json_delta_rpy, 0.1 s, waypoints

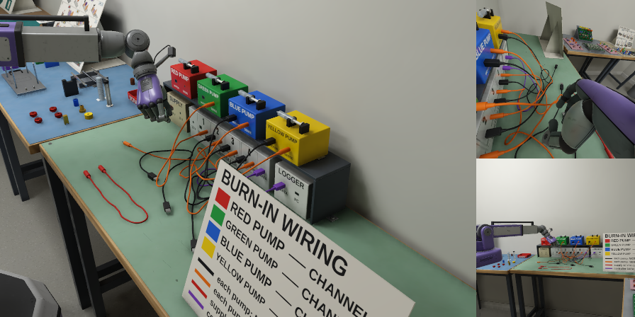R 758 -26 945, 38 -2 -92, -18 -98 -6, 9, tips 17 28 104, 18 68 105, 6 36 87, -9 31 78, -18 32 70. Base. Camera 730 -1240 1530, 15 85 -51, 98 -18 -1

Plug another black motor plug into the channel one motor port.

{"arm": {"position": {"x": -20.0, "y": -1.8, "z": -13.6}, "rotation": {"roll": -0.1, "pitch": 0.6, "yaw": -6.1}, "thumb": {"thumb_x": -0.1, "thumb_y": -0.3, "thumb_z": 0.0}, "index": {"index_x": -0.4, "index_y": -0.1, "index_z": 0.0}, "middle": {"middle_x": 0.4, "middle_y": -0.2, "middle_z": -0.8}, "ring": {"ring_x": 0.0, "ring_y": -0.1, "ring_z": -0.6}, "little": {"little_x": 0.4, "little_y": 0.9, "little_z": -0.1}}, "base": {"forward": 0.1, "left": -0.2, "turn_left": 0.0}}
